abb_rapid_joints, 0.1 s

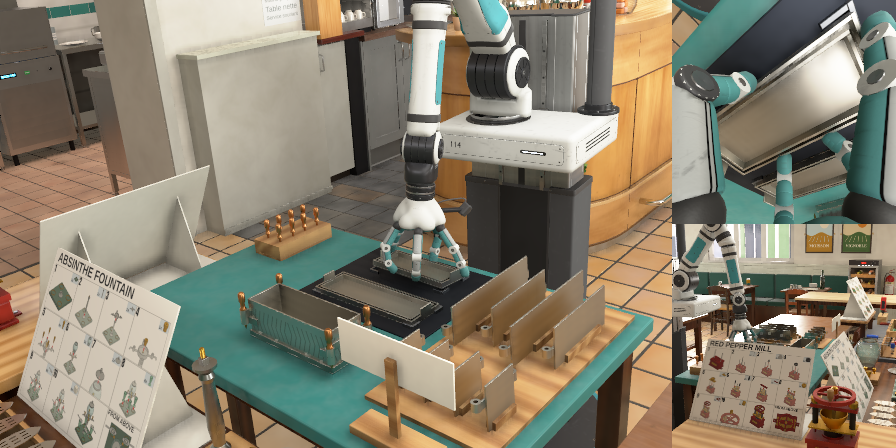R joints 2 27 142 -21 6 25, 394 -19 869, 9 -4 -100, 99 -9 9, 87, tips 0 -53 146, 96 -31 142, 29 42 146, -29 41 146, -97 -31 141. Torso joints 745. Base. Camera 1497 719 1497, -70 -61 -37, -62 78 -9
MoveAbsJ [1.6,26.9,142.0,-21.0,6.4,24.6], vmax, fine, tool0;
g_MoveTo 86.8;
Set_thumb [0.0,-52.6,146.2];
Set_index [96.3,-31.3,141.7];
Set_middle [29.0,41.5,146.0];
Set_ring [-29.5,41.4,146.5];
Set_little [-97.0,-31.5,141.1];
Set_torso [744.9];
Set_base [0.0,0.0,0.0];

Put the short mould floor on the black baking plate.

MoveAbsJ [2.9,27.0,142.5,-9.8,4.8,12.5], vmax, fine, tool0;
g_MoveTo 72.0;
Set_thumb [0.0,-20.8,136.3];
Set_index [91.6,-29.5,144.5];
Set_middle [27.1,15.5,140.0];
Set_ring [-27.0,14.6,139.5];
Set_little [-90.4,-29.5,144.9];
Set_base [0.0,0.1,0.0];
